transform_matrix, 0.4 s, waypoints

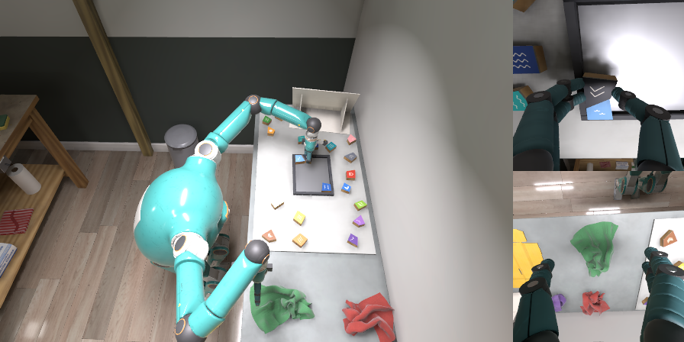R 333 -341 260, 0 0 -100, 0 100 0, 126, tips 0 -75 146, 12 74 147, -12 74 147. L 561 377 50, -1 1 -100, -8 -100 -1, 36, tips 0 27 144, 12 -27 146, -12 -25 146. Base. Camera 368 -735 1412, -4 60 -80, 100 4 -2
right matrix: -1.000 0.000 -0.005 0.333 0.000 1.000 0.000 -0.341 0.005 0.000 -1.000 0.260; gripper: 0.126; thumb: 0.000 -0.075 0.146; index: 0.012 0.074 0.147; middle: -0.012 0.074 0.147
left matrix: 0.997 -0.082 -0.009 0.561 -0.082 -0.997 0.006 0.377 -0.010 -0.006 -1.000 0.050; gripper: 0.036; thumb: 0.000 0.027 0.144; index: 0.012 -0.027 0.146; middle: -0.012 -0.025 0.146
base: 0.000 0.000 0.000

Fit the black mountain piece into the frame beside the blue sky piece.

left matrix: 0.997 -0.079 -0.007 0.558 -0.079 -0.997 0.005 0.379 -0.007 -0.004 -1.000 0.045; gripper: 0.021; thumb: 0.000 0.022 0.143; index: 0.012 -0.023 0.145; middle: -0.012 -0.022 0.145
